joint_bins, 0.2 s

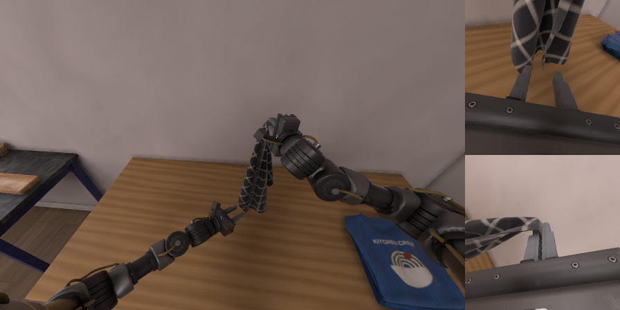R joints 64 26 -74 118 22 -73 -33, 647 -57 1347, 96 25 -14, 16 -8 98, 2. L joints 15 21 -48 88 -5 -13 26, 556 38 949, 70 -62 -35, -67 -75 0, 35. Torso joints 945. Base. Head 7 41. Camera 133 10 1648, 75 9 -66, 12 -99 0

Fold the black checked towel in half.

129 129 127 129 129 127 128 0 135 126 128 120 121 133 131 81 128 128 128 128 128 128
